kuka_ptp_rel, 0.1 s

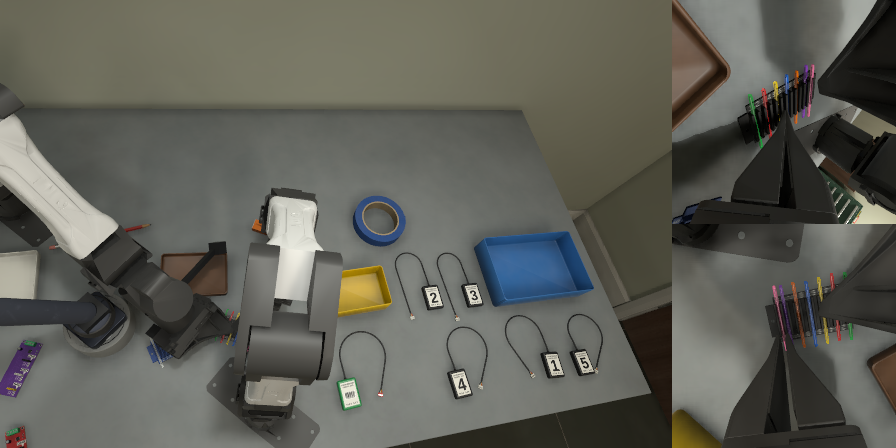R joints 33 2 130 65 84 12, 162 -202 808, -31 -7 -95, -34 94 4, 5. L joints 88 20 124 -8 92 -91, 128 -167 796, 6 -69 -72, 1 -72 69, 0. Camera -8 -309 1578, 48 13 -87, 56 -80 19

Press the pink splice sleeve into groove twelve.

R: PTP_REL {A1 0.77, A2 2.15, A3 -0.65, A4 1.51, A5 0.77, A6 0.68}
